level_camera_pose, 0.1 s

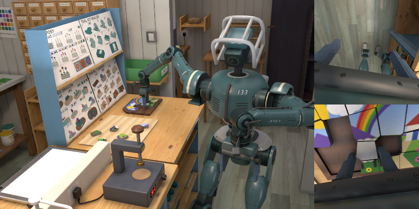R -120 855 2038, 0 100 0, 27 0 96, 51. L 248 676 949, 0 100 0, -82 0 57, 110. Base. Camera 886, -2 39 92, 100 5 0
R470714760500600500527500596051 L562669487500600500418500557110 B500500500

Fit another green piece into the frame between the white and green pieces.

R470711759500600500527500596051
